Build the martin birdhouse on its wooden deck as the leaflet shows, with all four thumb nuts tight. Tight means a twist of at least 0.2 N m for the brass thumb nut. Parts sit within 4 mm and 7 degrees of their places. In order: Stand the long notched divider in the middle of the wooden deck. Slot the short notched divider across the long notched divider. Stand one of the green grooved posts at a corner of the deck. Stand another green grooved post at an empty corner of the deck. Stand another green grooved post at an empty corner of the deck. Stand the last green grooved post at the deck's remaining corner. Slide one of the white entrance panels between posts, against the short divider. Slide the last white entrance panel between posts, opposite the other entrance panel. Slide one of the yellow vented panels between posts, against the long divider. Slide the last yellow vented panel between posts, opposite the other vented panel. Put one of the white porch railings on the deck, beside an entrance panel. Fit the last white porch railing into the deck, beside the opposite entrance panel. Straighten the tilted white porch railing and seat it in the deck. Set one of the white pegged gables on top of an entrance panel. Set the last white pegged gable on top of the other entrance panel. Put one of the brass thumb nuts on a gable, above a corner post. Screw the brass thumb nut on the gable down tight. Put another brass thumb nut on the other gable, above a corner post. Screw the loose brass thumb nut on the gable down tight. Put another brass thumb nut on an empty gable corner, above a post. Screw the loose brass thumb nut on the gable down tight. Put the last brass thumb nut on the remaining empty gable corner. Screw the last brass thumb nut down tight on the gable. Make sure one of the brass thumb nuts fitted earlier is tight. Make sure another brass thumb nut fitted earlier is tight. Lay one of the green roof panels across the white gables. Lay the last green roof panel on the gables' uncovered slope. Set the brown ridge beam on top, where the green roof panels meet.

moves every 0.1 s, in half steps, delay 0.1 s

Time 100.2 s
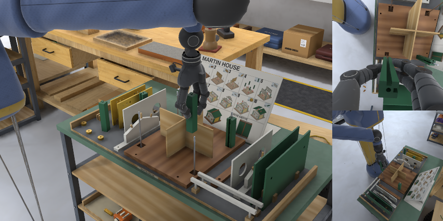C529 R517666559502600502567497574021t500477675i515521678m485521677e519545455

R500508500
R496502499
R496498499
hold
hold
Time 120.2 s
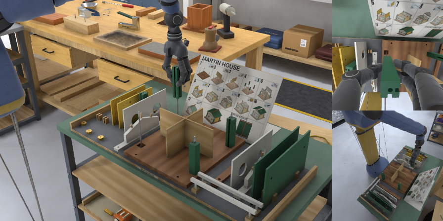C529 R504679648504600496572494431021t500478676i515522678m485522677e508536558

R496568501
R496574501
R498576499e501574509
R498574499e503582503
R497568497e500570506
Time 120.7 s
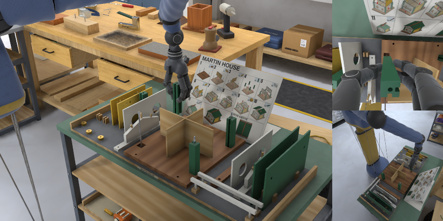C529 R504702649503600496572495431021t500478676i515522678m485522677e508553562

R498548499
R496530499
R497516497
R498508495501500498500
R498504495
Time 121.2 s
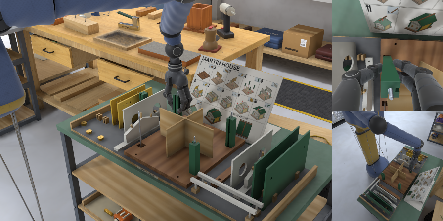C529 R504709648504600496572495431021t500478676i515522678m485522677e508559562

R497502497
R496502501
R496502505
R495502507
R495502507
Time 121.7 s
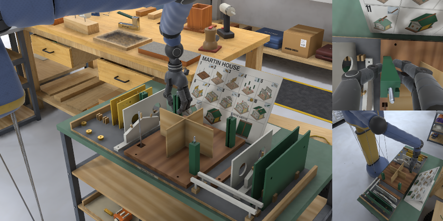C529 R504710649504600496572494431021t500479676i515522678m485522677e507560563

hold
hold
R497498501
R498498495
R496498492
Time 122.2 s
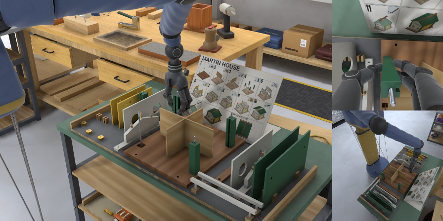C529 R504711649504600496572494431021t500478676i515522678m485522677e507560563

R497498490
hold
hold
R496498499
R497500503
hold
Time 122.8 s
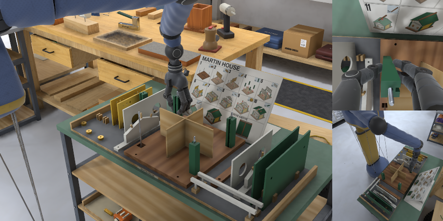C529 R504711649504600496572495431021t500478676i515522678m485522677e508560563

hold
hold
R496504499
R496508499500498500500
R498508499
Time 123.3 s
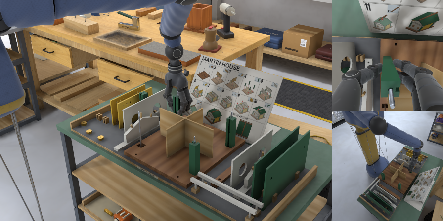C529 R504712649504600496572495431021t500478676i515522678m485522677e507561563

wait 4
Rt500526489i500477491m500477491
Rt500521492i500482493m500481493
Rt500514495i500488495m500487495
Rt500505499i500496499m500496499
Rt500499500i500501500m500501500
Rt500498500i500502500m500502500
R496500501
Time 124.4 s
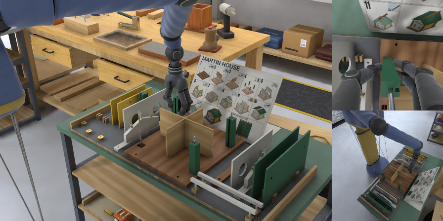C529 R504713649504600496573495432026t500476677i515524678m485525677e507562563

hold
Rt500497499i500503500m500503500
hold
Rt500496500
Rm500501500
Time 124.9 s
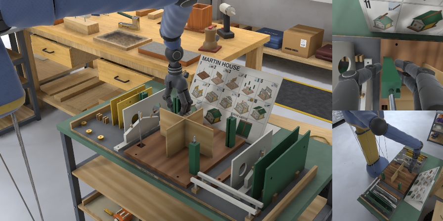C529 R504713649504600496573495432032t500473676i515527678m485527677e507562563

R498496499502500501500t500496500i500503500m500503500
Rt500496500i500503500
R498492499
R497478501
R497460501i500501500
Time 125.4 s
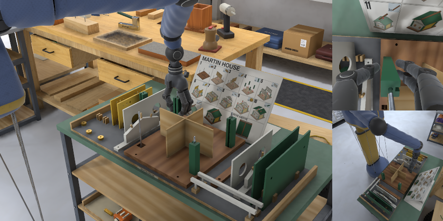C529 R504711649503600497573496432039t500468676i515530678m485530678e508561562

R496436499
R498414499
R498402499
R497400501
R497406501
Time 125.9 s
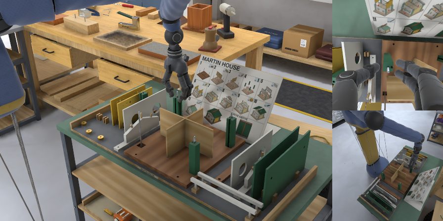C529 R504689649504600498573496432040t500468676i515531678m485530678e510546557

R497418501
R497440501
R497462501
R497484501
R497494501
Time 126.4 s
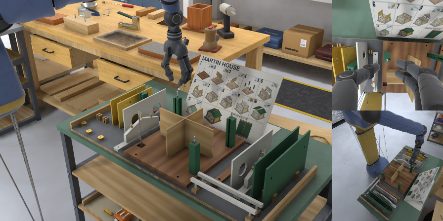C529 R504675649503600497573496432040t500468676i515531678m485530678e511537555

hold
R498496499
hold
hold
B498503500
B493513500
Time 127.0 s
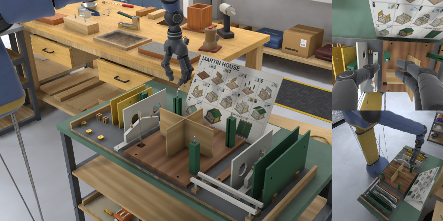C529 R504675649503600497573496432040t500468676i515531678m485530678e510537555

B486527500
B480538500
B476545500
B474548500
B475545500
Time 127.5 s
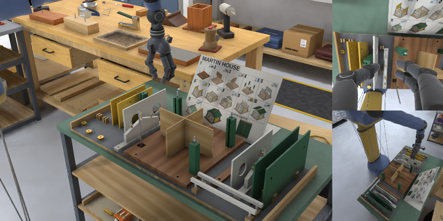C529 R480674657504600497573495432040t500468676i515531678m485530678e487537563

B480538500
B485528501
B492515501
hold
hold
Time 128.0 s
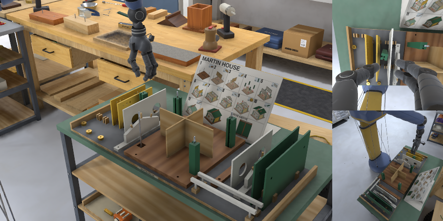C529 R468675662504600497573495432040t500468676i515531678m485530678e474538568

hold
hold
hold
hold
hold
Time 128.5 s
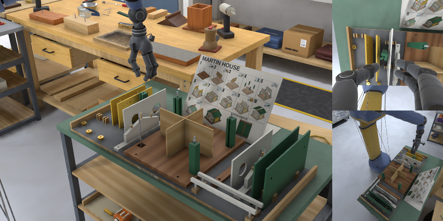C529 R468675662503600497573495432040t500468676i515531678m485530678e474537568

hold
hold
hold
hold
hold
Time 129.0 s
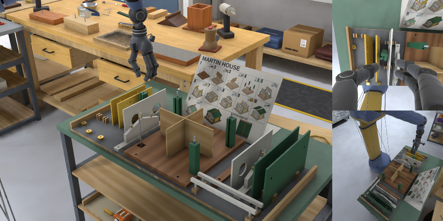C529 R468675661503600497573496432040t500468676i515531678m485530678e475537567

hold
hold
R498484499
R498472499500502500500
R497466501498508499500
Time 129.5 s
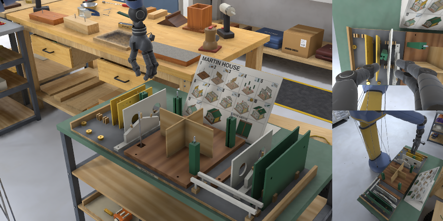C529 R468672662503600497573496431040t500468676i515531678m485530678e475536567

R496472501498516499500
R495488502496526501500
R497504503496534501500
R496510505496538501500
R497510503494538500500
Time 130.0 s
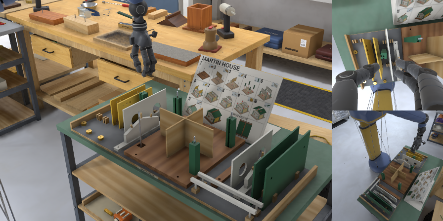C529 R468671662502600493552494415040t500468676i515531678m485530678e474538569

R497510503494536500500
R495512502496536499500
R497512501496536499500
R497512501496536501500
R497512503496536501500
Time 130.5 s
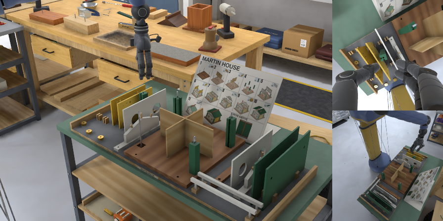C529 R468674663498599489519489402040t500468676i515531678m485530678e473545572

R497512503494536500500
R497512503494536500500e491516520
R497512503496536499500e488496521
R497508503496536499500e489506519
R496510501496536501500e497524509
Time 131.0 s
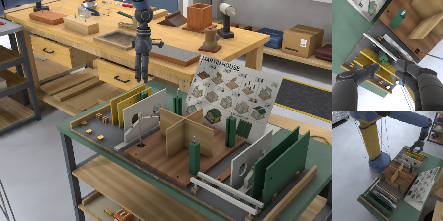C529 R468678664493599486485485402040t500468676i515531678m485530678e471547576

R498514499496536501500e497532508
R499510502496536499500
R497512503496536501500e496522511
R497512503496536501500e492504516
R497512503494536500500e492512516
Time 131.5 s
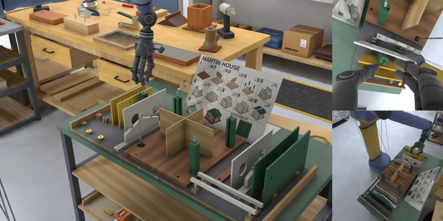C529 R468682664488598485452481414040t500468676i515531678m485530678e471551577

R497510503496536499500e497526508
R498510499496538499500
R497512501496536501500
R496524501496532501500
R497522503496528499500
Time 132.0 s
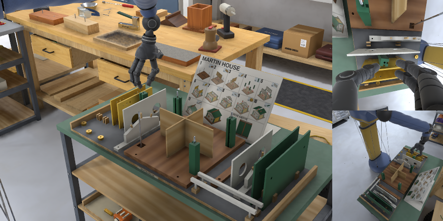C529 R467687665482597486426477437040t500468676i515531678m485530678e471558577

R497518501498516499500
R496516499500506500500
R496508499
R496504499
hold
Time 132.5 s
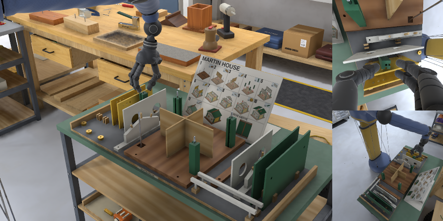C529 R467691665481597486421477443040t500468676i515531678m485530678e471562576

hold
hold
R496504501
R496512501500498500500
R496524501
R496532501
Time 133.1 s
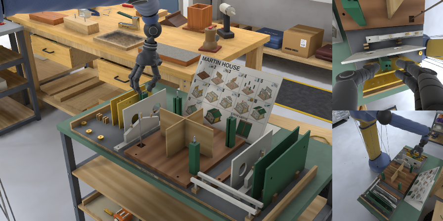C529 R467695665481597486422477442040t500468676i515531678m485530678e470564577

R496528499
R498516499
hold
hold
Rt500503500i500496500m500497500
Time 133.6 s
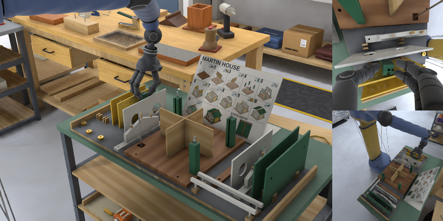C529 R467699665481597486422477442040t500468676i515531678m485530678e470567578

Rt500504500i500495500m500496500
Ri500495500
Rt500504500i500495500m500496500
Rt500504500i500495500m500496500
Rt500504500i500495500
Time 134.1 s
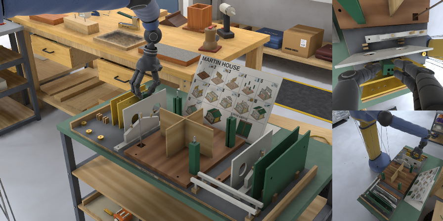C529 R467699665481597486422477442028t500473676i515524678m485525678e470567578

Rt500504501i500495500m500496501
Rt500499501i500500499m500496501
Rt500505498i500495498m500497499
Rt500517493i500486495m500488495
Rt500529487i500478492m500480492
Rt500532485i500475490m500478491
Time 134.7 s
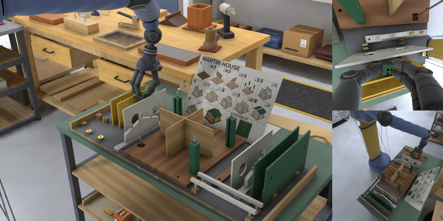C529 R467699665481597486422477442023t500476676i515521677m485522677e470567578

Rm500478491
Ri500475490m500477491
hold
hold
R494494498508500490500
R492488497514500479500
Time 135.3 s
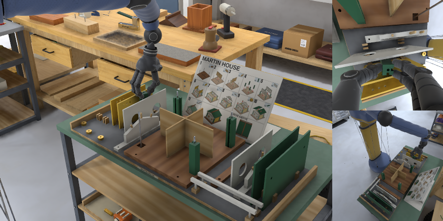C529 R467699665482598487422478442021t500477676i515521677m485521677e471566576

R492472497517500476500
R494454500516500480500
R496424501e516450474
R495400502503500497500e507438486
R497386501500500500500
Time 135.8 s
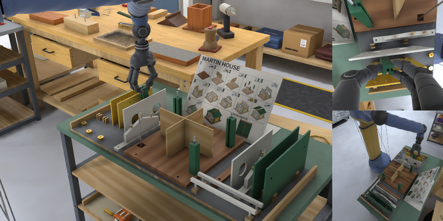C529 R467687665498600499420498440021t500477676i515521677m485521677e477554566

R498384499499502502500
R496410492499510502500e503450484
R498428487499520502500e501442485
R498456476499532502500e503460480
R497474471501542503500
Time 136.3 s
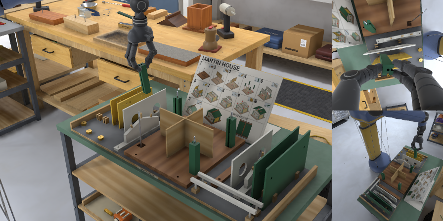C529 R467662662498600500413498450021t500477676i515521677m485521677e478538559

R498486465501546504500
R498486465501546503500
R496490469501546503500
R494490468501546503500
R494490468501546503500
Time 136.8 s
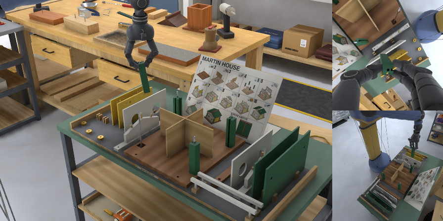C529 R467659654496600503400496492021t500477676i515521677m485521677e483541546

R497490467501544503500e513510458
R496488469501544503500e510504459
R497488467501546503500e510508459
R495490466501546503500e507490462
R496488469501544503500e505476462
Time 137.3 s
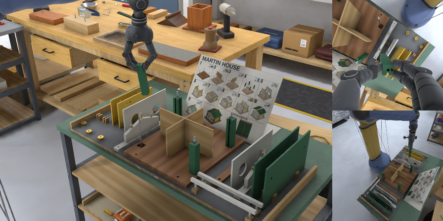C529 R467657644496600507407494535021t500477676i515521677m485521677e486541534

R494490468501544503500e507494458
R494488468501546503500
R497490467501546503500
R499490468502546501500
R496490469502544501500
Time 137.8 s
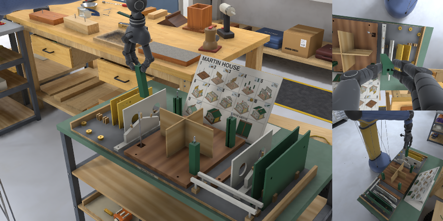C529 R467655636498599511431491572021t500477676i515521677m485521677e488541522

R494490468501544503500
R494488468501546503500e504506465
R494488468501546503500e503500463
R496490469501546503500
R494490468501544503500
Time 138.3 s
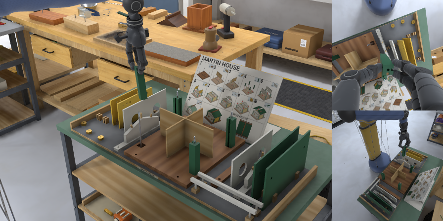C529 R466653627501599513468488594021t500477676i515521677m485521677e489542512

R496486469502544501500
R494490468502546501500
R494490468501546503500i500476491e499492472
R496492469501546503500e497472478
R494492470501544503500e497478478
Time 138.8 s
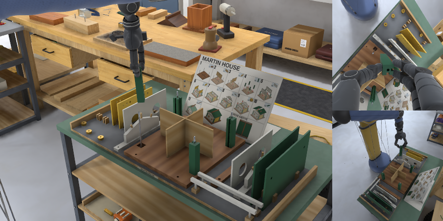C529 R466650618505599514512486598021t500477676i515521677m485521677e489540504

R494494470502544501500e498496476
R494496468502546501500e499504474
R497498467501546503500
R496504469501544503500
R495512473501540503500
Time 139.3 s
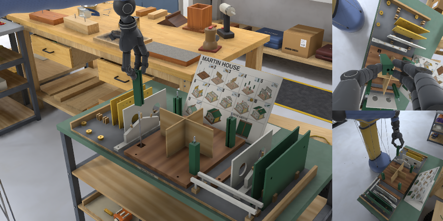C529 R466650609509599513553484584021t500477676i515521678m485521677e488540498

R495514483500526500500
R496512492500512500500
R496508499500504500500
R496504499
hold
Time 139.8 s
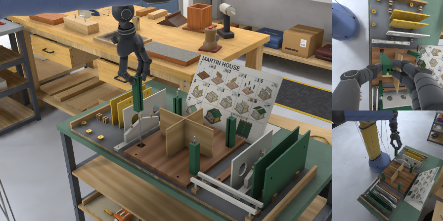C529 R466654606511599511566484573021t500477676i515521678m485521677e489543496

hold
hold
hold
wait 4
R496502501503502499500
R495508502506504500500
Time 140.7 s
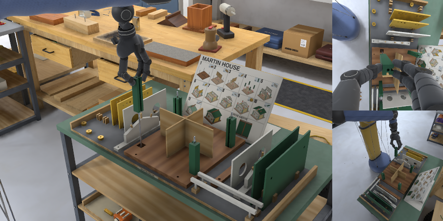C529 R466655606511599513567483572021t500477676i515521678m485521677e489543496

R496510501504502499500
R498512499
R497516501e501508498
R497522501e501510498
R496534501e501520496
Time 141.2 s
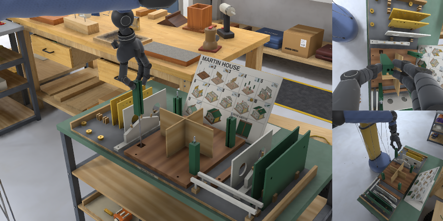C529 R466660606511598514567482572021t500477676i515521678m485521677e489545496

R496546499e502530501
R496558499e502536501
R496566499
R496574499
R497572501
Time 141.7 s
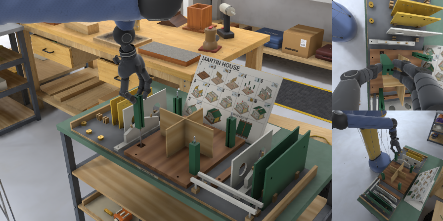C529 R466679606511598514567483572021t500477676i515521678m485521677e489555498

R496574499e501540503
R496568499e498538506
R496548499e498532499
R496530499e499520496
R498516499
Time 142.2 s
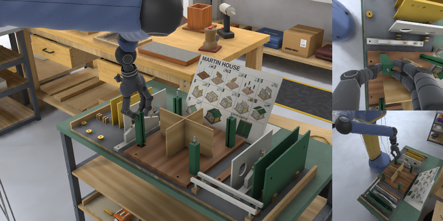C529 R466694606511598514567483572021t500477676i515521678m485521677e489564501

R497508501
R496506501
R496504501
R498502499
hold
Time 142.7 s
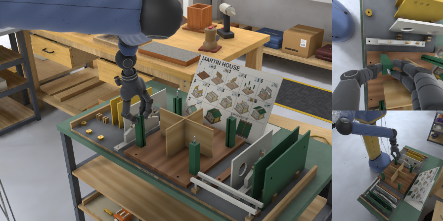C529 R466696606511598514567482572021t500477676i515521678m485521677e489565501

hold
R496496501
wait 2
R497504501
R497510501
R496508499
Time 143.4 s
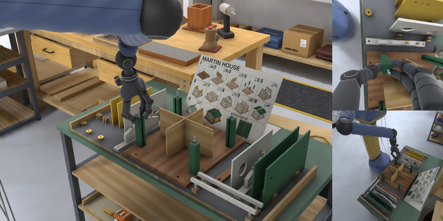C529 R466697606511598514567482572021t500477676i515521678m485521677e489566501

R496504499
hold
R497498501
hold
Rt500529487i500479493m500478491
Rt500523490i500483495m500482493
Rt500516494i500489497m500488496
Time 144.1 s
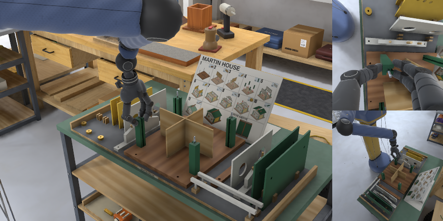C529 R466698606511598514567482572023t500475676i515522678m485522677e489567501

Rt500505498i500496499m500496499
Rt500499500i500500499m500501500
Rt500498500i500502500m500502500
hold
Ri500501500
Rt500497500i500505500m500504500
Rt500495500i500505500m500505500
Ri500505500
Rt500498500
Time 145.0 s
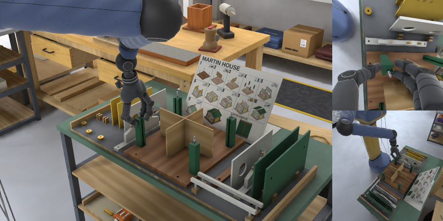C529 R466699606511598514567482572035t500470676i515528678m485528678e489567501

Rt500498500i500503500m500503500
R496492501
R497484501
R497460501
R497436501500498500500e503464486
R496420511500490500500t500504499i500497499m500498500e503454492
